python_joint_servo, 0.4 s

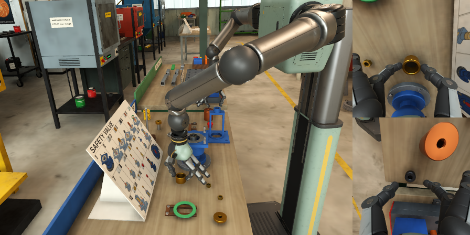R joints 83 91 -126 124 -52 -23 115, 258 -430 842, 0 -1 -100, 100 1 0, 54, tips 0 -37 145, 23 102 129, 0 35 146, -23 103 129. L joints 79 31 -115 84 -58 -6 -66, 523 199 810, 0 0 -100, 87 -49 0, 39, tips 0 30 145, 23 -103 129, 0 -27 146, -23 -101 130. Torso joints 826. Base. Camera 586 1058 1434, -6 -91 -40, -100 8 -4
right.servo_j([1.443, 1.590, -2.204, 2.170, -0.906, -0.405, 2.002])
right.gripper.move(0.054)
right.move_thumb(0.000, -0.037, 0.145)
right.move_index(0.023, 0.102, 0.129)
right.move_middle(0.000, 0.035, 0.146)
right.move_ring(-0.023, 0.103, 0.129)
left.servo_j([1.384, 0.541, -2.011, 1.474, -1.018, -0.107, -1.147])
left.gripper.move(0.039)
left.move_thumb(0.000, 0.030, 0.145)
left.move_index(0.023, -0.103, 0.129)
left.move_middle(0.000, -0.027, 0.146)
left.move_ring(-0.023, -0.101, 0.130)
torso.move(0.826)
base.move(0.000, 0.000, 0.000)

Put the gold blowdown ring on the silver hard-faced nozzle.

right.move_index(0.023, 0.103, 0.129)
right.move_middle(0.000, 0.035, 0.147)
right.move_ring(-0.023, 0.103, 0.128)
left.servo_j([1.388, 0.543, -2.009, 1.479, -1.023, -0.106, -1.145])
left.gripper.move(0.020)
left.move_thumb(0.000, 0.020, 0.143)
left.move_index(0.023, -0.096, 0.134)
left.move_middle(0.000, -0.013, 0.143)
left.move_ring(-0.023, -0.095, 0.135)
